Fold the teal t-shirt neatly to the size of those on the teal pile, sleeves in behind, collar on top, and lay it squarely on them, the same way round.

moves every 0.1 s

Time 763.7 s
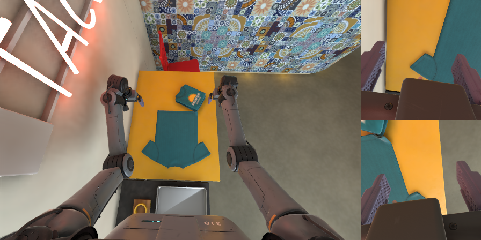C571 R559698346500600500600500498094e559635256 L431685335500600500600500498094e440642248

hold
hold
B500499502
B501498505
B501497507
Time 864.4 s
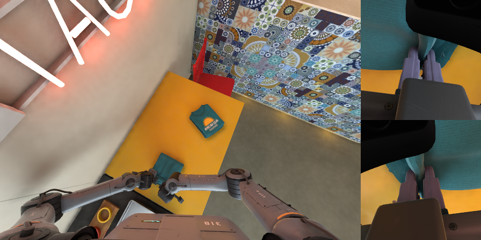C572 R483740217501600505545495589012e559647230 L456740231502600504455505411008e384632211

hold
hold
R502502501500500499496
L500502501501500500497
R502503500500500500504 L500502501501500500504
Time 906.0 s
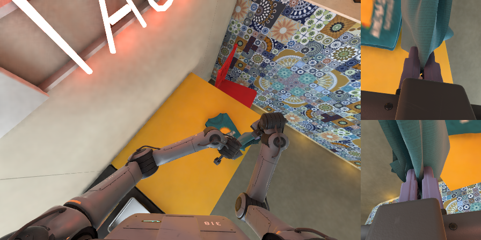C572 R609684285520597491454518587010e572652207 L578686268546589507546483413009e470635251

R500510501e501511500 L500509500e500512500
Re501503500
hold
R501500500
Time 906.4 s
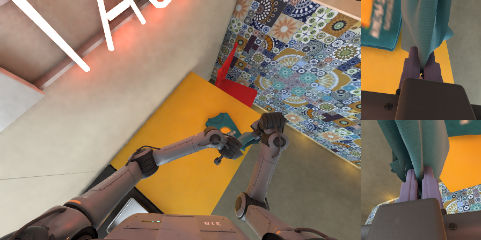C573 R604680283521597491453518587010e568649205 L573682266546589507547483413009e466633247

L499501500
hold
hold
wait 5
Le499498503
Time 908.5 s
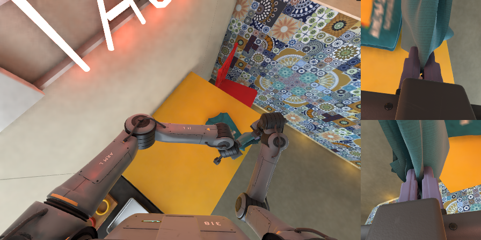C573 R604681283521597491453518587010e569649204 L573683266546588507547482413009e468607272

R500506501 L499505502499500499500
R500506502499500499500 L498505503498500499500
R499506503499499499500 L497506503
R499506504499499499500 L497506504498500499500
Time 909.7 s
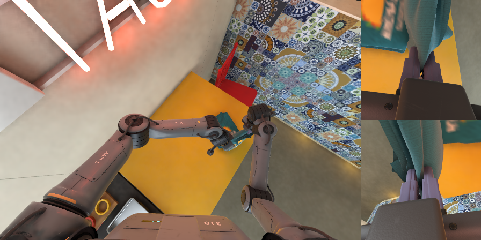C573 R599687292524596485455525585010e575647213 L568689275549587500546475415009e462609273

R493505516498499499500 L491505515498500499500
R493506515498499499500 L492506514497500500500
R493506515498500499500 L493506514497500500500
R493507515498500499500 L493507514497500499500
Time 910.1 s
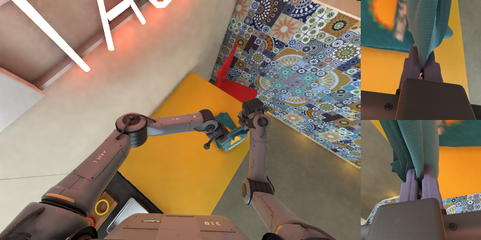C573 R595690299525595482455528585010e576646220 L565692282549587496545471416009e460609274

R492508515498500499500 L492508514497500499500
R492509515498500499500 L491509514497500500500
R493509514498500499500 L492509513498501500500
R494510514498500499500 L493509513498501500500
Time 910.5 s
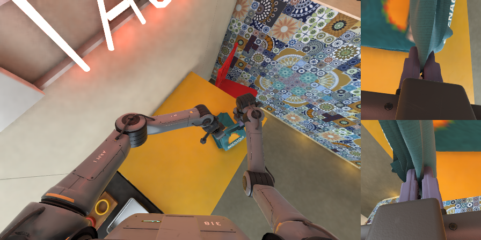C573 R592694305526594479455532584010e577643228 L562696288549587493545468417009e460609274

R494510513498500499500 L493510512497500500500
R494510512 L494510511
R494511512499500500500 L494510511
R494511511499500501500 L494510510
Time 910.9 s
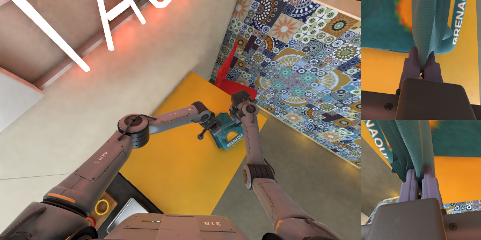C573 R589699311527593476456535583010e577641235 L559701293550586490544465417009e462610273

R494511511 L494510510500500501500
R495511510 L494511510
R496511509 L496511508499500500500
R496511508 L496510508
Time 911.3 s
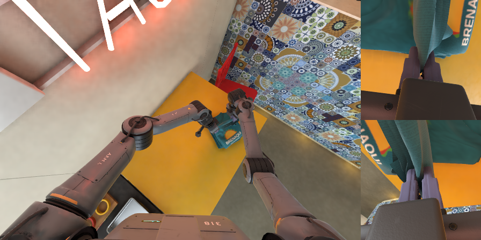C573 R587703315526593475456534583010e576638241 L556705297549587490545466417009e465610272

R496510507500500501500 L496509507
R497510506 L496508506e508498499
R497509506 L497508505500500501500e508496498
R497509506 L497507505
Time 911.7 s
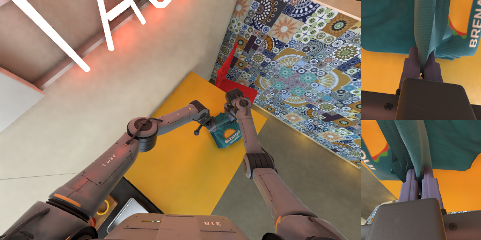C573 R585709318525593475456534583010e575636245 L555709300548587489544465417009e469609270

R498508505 L497507504500500500500
R498507504 L497508504
R498507504 L499507503
R499506503 L499506503
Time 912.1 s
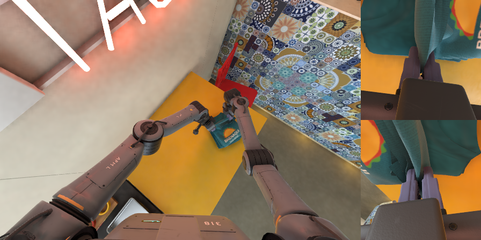C573 R584712320525593475456534583010e575634249 L554712302548587489544465417009e474610268

R499506503 L498505503
hold
R500502501
R500501500
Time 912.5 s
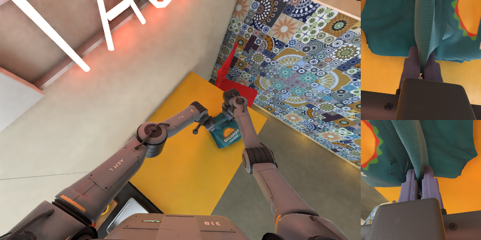C573 R583713321525593475456534583010e574633250 L554714303548587489544465417009e476610266

hold
hold
hold
hold
R500501500 L499500501
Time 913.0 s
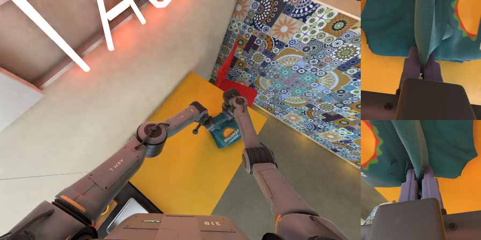C573 R583713321525593475456534583010e574633250 L554714303548587490544465417009e476610266

R499501501501500500500 L498501501
R498501501 L497501502501500500500
R498501501 L496500502
R497501501501499500500 L496500502501500501500
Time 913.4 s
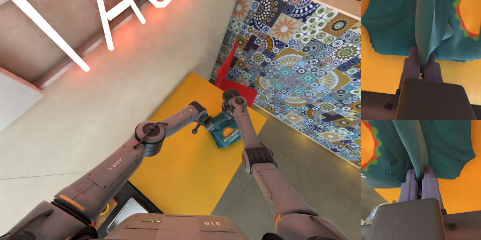C573 R583713321525594476456534583010e574633250 L553714303548587490544466417009e474610267

R497501501502499501500 L497501502
R498502501 L497501502
R498501501 L496500502501500500500
R497501501501500500500 L496500503
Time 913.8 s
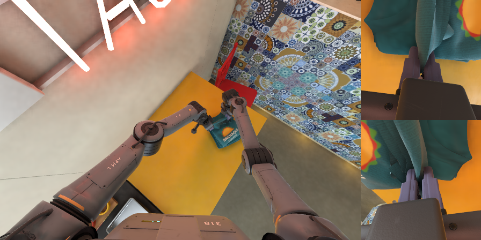C573 R582714322524594478455532583010e574633249 L551714304547588492544468416009e473610267

hold
R500501500 L499500500
hold
hold
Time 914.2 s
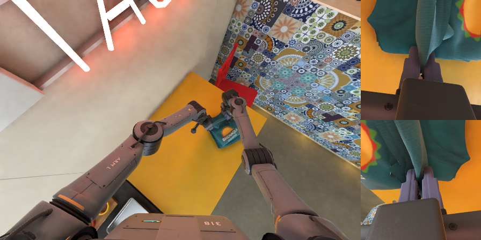C573 R581714322524594478455531584010e574634249 L551714305547588492544468416009e473610268

hold
hold
R501499499 L500498499
R501497498500501500500 L500496499500500501500
R502496497 L500495499
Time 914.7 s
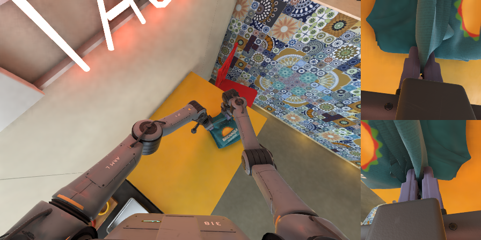C573 R581713322524594478455531584010e574634248 L551714304547588492545468416009e472610268

R503495497 L501494498500501500500
R503494497500501500500 L501494498
R503494497 L501494497500501500500
R503496496500501500500 L502495497
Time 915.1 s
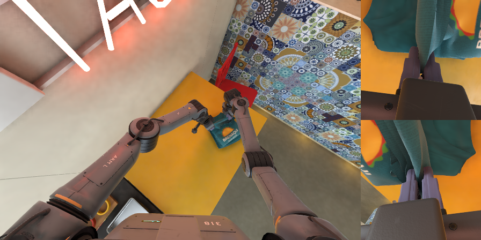C573 R583710320524595478457531585010e575635246 L552711303547588491543469416009e470609270

R503497495 L501496498500501500500
R504497495500501500500 L501497498
R504498496 L501498499500501500500
R504500495500501499500 L502499498500502500500
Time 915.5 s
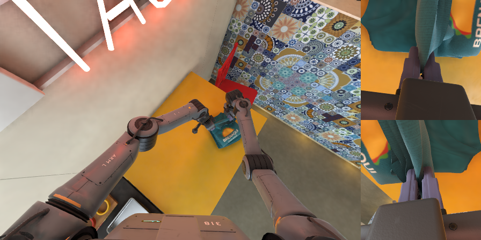C573 R584709318523595478458530585010e575637243 L552710303546588491542469415009e469609271

R504501494500502499500 L502500497
R505501494500502500500 L502501497500502499500
R505502495 L502502498
R504502495499501500500 L502502498500501500500
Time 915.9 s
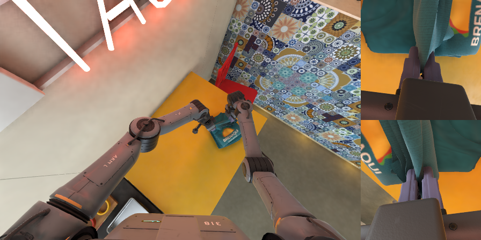C573 R585709316522595477460530587010e576638241 L553710302547588490540469414009e471609270

R504502495500502499500 L502501498500502500500
R503502497500502499500 L500501499
R502503498 L499502500500501500500
R500503500 L499503501
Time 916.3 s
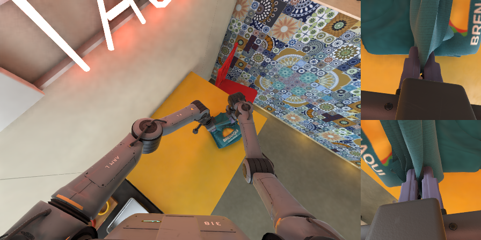C573 R586710314522595476462531587010e576639240 L554711301546588489538469413009e473609269

R500503501 L500503501
R500504502 L499503501
R500504502 L498503503
R499504503 L498504503
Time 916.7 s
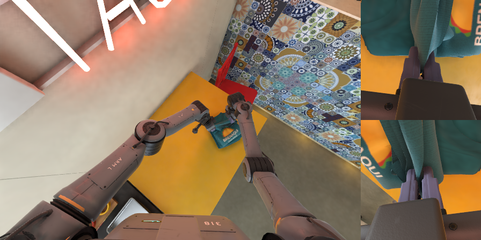C573 R586712315522595476462531587010e576638241 L553712302546588489538469413009e475609267

R499504503 L498504503
R498504503 L497504503
R498505504 L497504504e509500495
R498505504 L498503503e507499496
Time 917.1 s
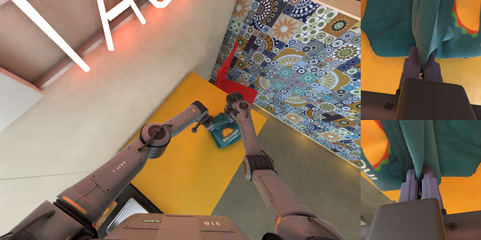C573 R585713317522594476462531587010e576637244 L553714303546588488538469413009e479609265

R498504503 L498502503e503500498
Le501500500
L499501500e500500501
Le500500501
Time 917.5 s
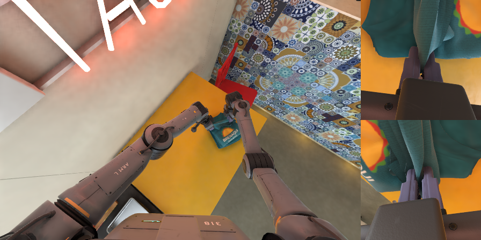C573 R585714318522594476462531587010e575636245 L552715304546588489538469413009e480609264

Le500500501
Le500500501
R500502500 Le500500501
Le500500501
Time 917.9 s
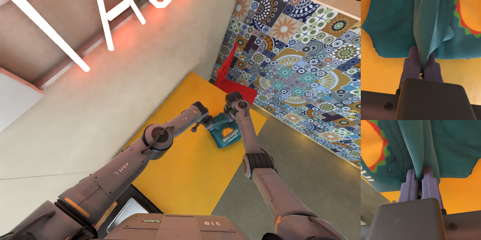C573 R585714318522595476462531587010e575636245 L552715304546588489538469413009e480609264

R500501499 Le498500502
R500498499 L499497499
R500495499501499500500 L499494499
R500493499 L500491499500499500500
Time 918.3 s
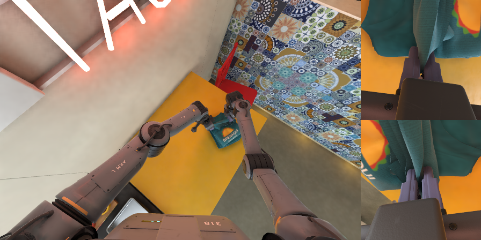C573 R585712318522595477462530587010e575637244 L552713304546588489538469413009e477609266

R501492498 L501490498501499500500
R502490498501499500500 L501489498501499500500
R502489498 L501488497
R502488497501499499500 L502487496501499500500
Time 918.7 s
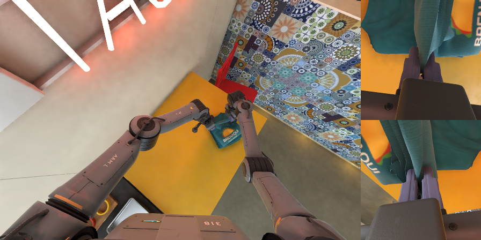C573 R585708317522595478461529587010e576638241 L553709303546588490539470413009e470607272

R502487497501499499500 L503487495
R503487495501499500500 L502487495501499500500
R504487494501498500500 L503486494501499499500
R504486494502499500500 L503485492502499500500
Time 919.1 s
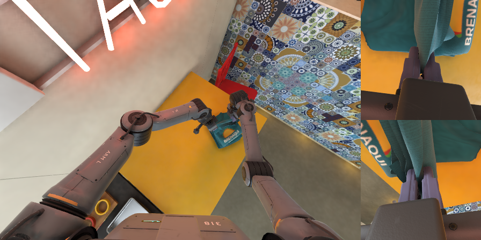C573 R586702315523595481459527587010e576640236 L554703300546588493540472413009e464605275

R504485493502499500500 L504485492502499500500
R505484490502499500500 L505484490502499500500
R506484488503500501500 L506484488503500500500
R508484486503500501500 L507483485503500500500
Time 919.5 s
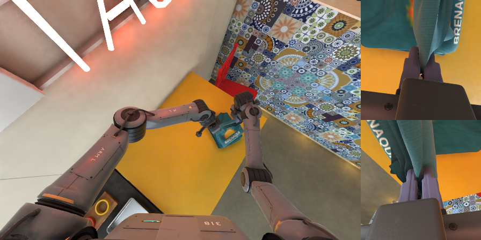C573 R588696311522596484459524588010e575643230 L556697297546589496542475413009e460604277

R509484484503500500500 L508484484503500500500e497493505
R510484483503500500500e499506480 L508484484503500500500
R510485483503499501500e498505480 L509485483503500501500
R510487482e496505481 L509487483503499501500
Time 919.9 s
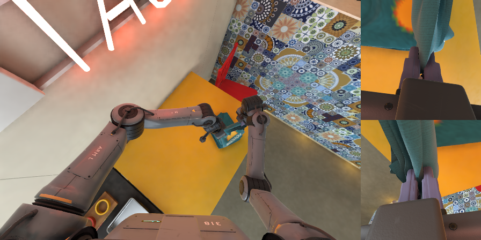C573 R592689304521597488458519589010e573646221 L560690290546589501542479411009e459601279

R511488482503500500500e496505482 L509488482503500500500
R511489481503500500500e496504481 L509489481503500500500
R511490480503500500500e495503480 L510489480503500500500
R511491480503500499500e495503481 L511490479503500499500
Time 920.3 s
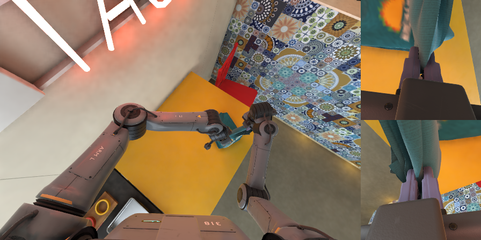C573 R597683295520598493458515590010e571648213 L565684281545589506542484411009e462600279

R511491480503499499500e495503481 L510491480503500500500
R511493481502499500500e495502482 L509493481502500500500
R511495483502500500500 L510494482502500500500
R508497486503500499500 L508497485502500500500
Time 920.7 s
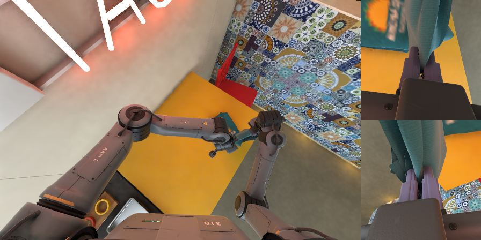C573 R601680286520598497458512590010e568649205 L569681272545589509542488410009e466600277

R507499487 L507499487502500499500
R507500489501500499500 L505500488
R506500491501500499500 L505500490
R506501492501499498500 L504500491
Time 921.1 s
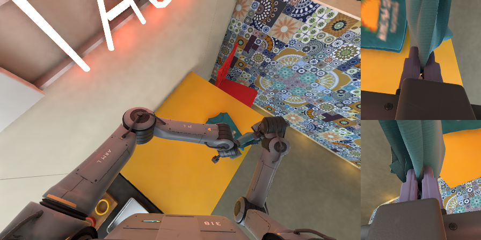C573 R604680281521598498458511590010e567649200 L572681267546588511542489410009e469601275

R505502492 L504500491
R504501494501500499500 L503501492500500499500
R504501495 L502501495
R503502496501500499500 L502502496
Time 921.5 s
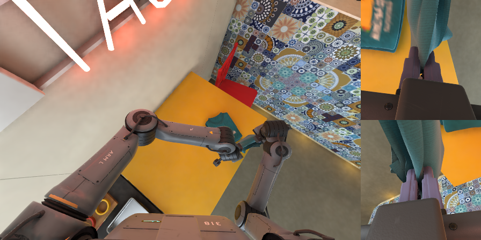C573 R606680278522597499457511590010e567649197 L574681264546588511542489410009e470602274

R502502497 L502502496
hold
R501501500
hold
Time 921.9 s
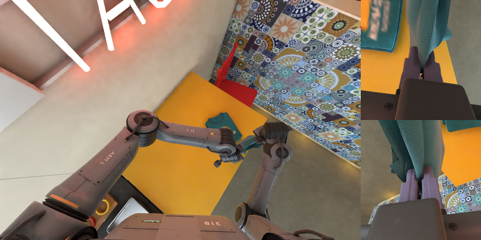C573 R606681277523597499458511590010e567649195 L574682263546588511542489410009e470603274

hold
hold
hold
hold
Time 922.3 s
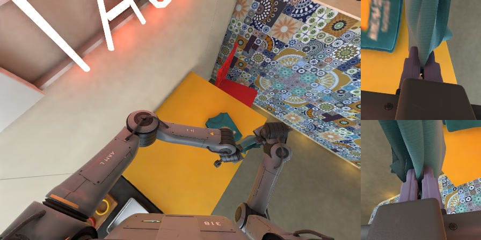C573 R606681277523597499458511590010e567649195 L574682263546588511542489410009e470603274

hold
hold
R500502501 L499501501
R500504502500500499500 L498503502
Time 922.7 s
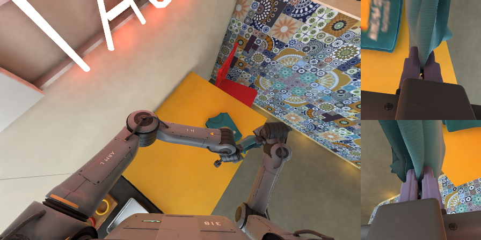C573 R606681277523597499458511590010e567649195 L574682263546588511542488410009e470603274

R499505503499500499500 L498504503499500500500
R499505504 L498505504
R499505505499500500500 L497505505499500500500
R498505505499500500500 L496505505
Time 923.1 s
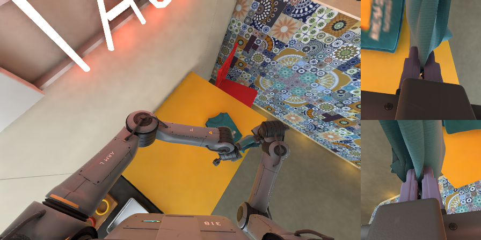C573 R606683279524597498458512590010e569649196 L574683265546588510542488410009e470603274

R498505505499500500500 L496505506498500499500
R498506506499500500500 L496506506
R497506508498500500500 L495506507498500500500
R497505508498500499500 L495505508497500500500
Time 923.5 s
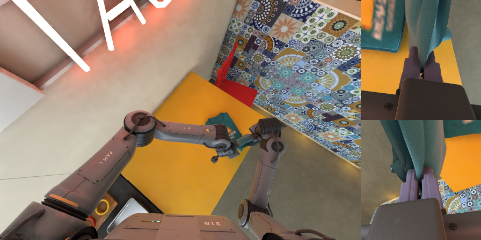C573 R604685281523597495458514590010e571649199 L572686267547588507542485410009e468604274

R496505510498500499500 L494505510497500499500
R495505511497500500500 L494506510497500499500
R494505512497500500500 L493506512497500500500
R494505513497500500500 L493505513497500500500e494497504
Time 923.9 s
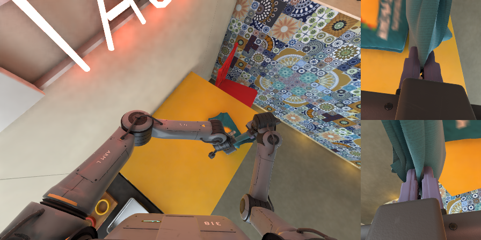C573 R602688286523597490458519589010e573648204 L569689272547588503542481411009e465605275

R494506513497500500500 L493505513497500499500
R493506514497500500500 L492506514496500499500
R493506514497500500500 L491507514496501500500
R493507514497500499500 L492507514497501500500
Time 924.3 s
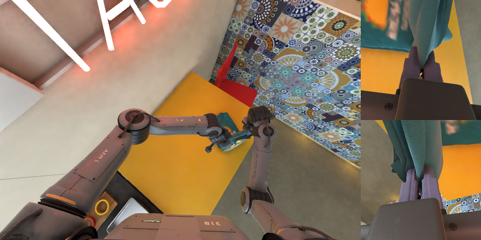C573 R599690291523596485458524588010e574648212 L566691278547588498541476412009e463604276

R493508515497500499500 L492507515497500499500
R492509515 L491509515497500499500
R492509515498500499500 L490510515497500500500
R492510515497500499500 L491510515497500500500
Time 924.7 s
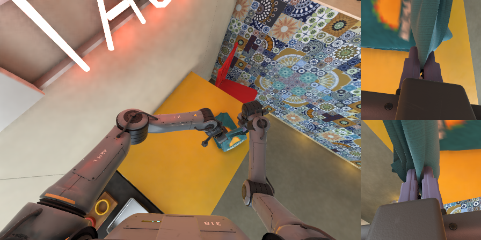C573 R595694297524595481459528587010e576646219 L563695284548588494541472413009e462605276

R492510516 L492510515497500500500
R492510515498500500500 L492510514497501500500
R493511513 L492511513
R494511512 L492511513499500500500
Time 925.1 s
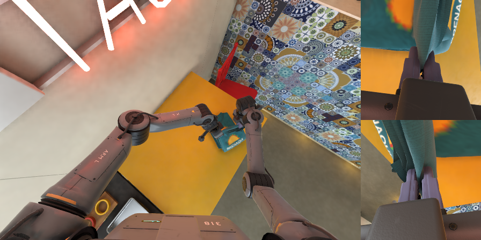C573 R592699304524594478459531586010e576644227 L560699290548587491540469414009e463606275

R494512511500500500500 L493511512
R495512511 L494511511
R495512511 L494512511500500501500
R495511510500500501500 L494512510
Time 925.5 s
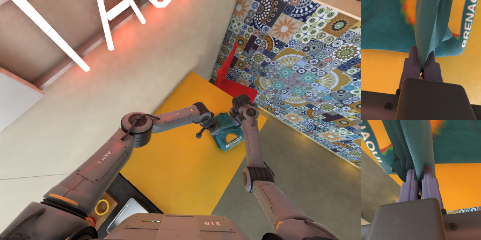C573 R589704309524594477460531586010e577642232 L557704295547588490541469414009e465607274

R496510509 L495511508
R496510508 L495510508
R497509507 L495509508
R497507507 L495508508
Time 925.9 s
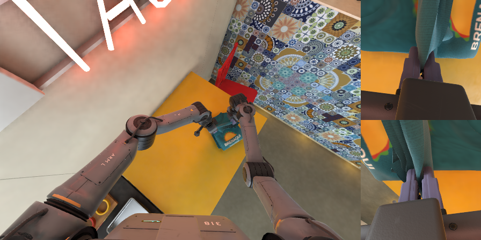C573 R587708312523595477459531586010e576640237 L555709298546588490541469414009e468608272

R497507506 L496507507
R497507505 L496506506
R498506505 L497506505
R498505505 L497506506
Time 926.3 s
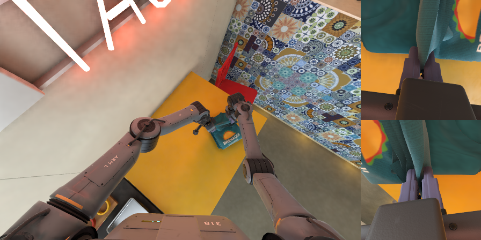C573 R586711315523595477460531586010e576639240 L554711301546588490541469414009e471609270

R498505504 L497505505
R498505504 L497505505
R498504503 L497504504
R499503503 L498503503
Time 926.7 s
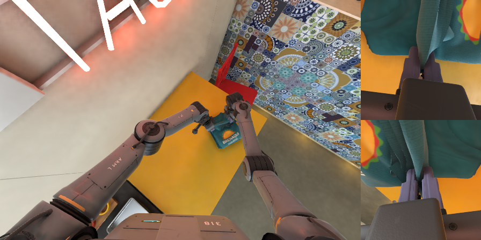C573 R585713316523595477460531586010e576637242 L553713302547588490541469414009e474609268

hold
hold
hold
hold
R499500502502500501510 L498500503502500501509
